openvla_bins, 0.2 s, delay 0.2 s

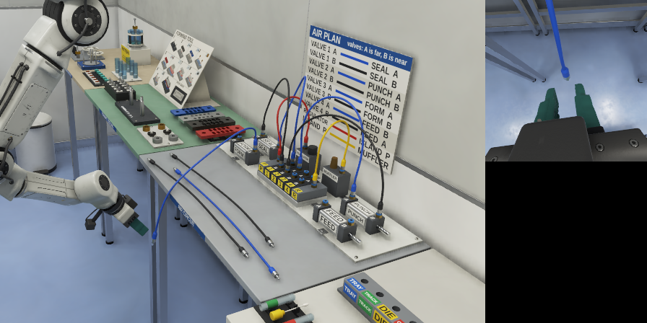R -309 200 1570, 43 59 69, 62 36 -70, 26. Base. Camera 1615, 5 -91 -42

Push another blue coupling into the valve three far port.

130 136 134 128 130 129 71 128 128 128
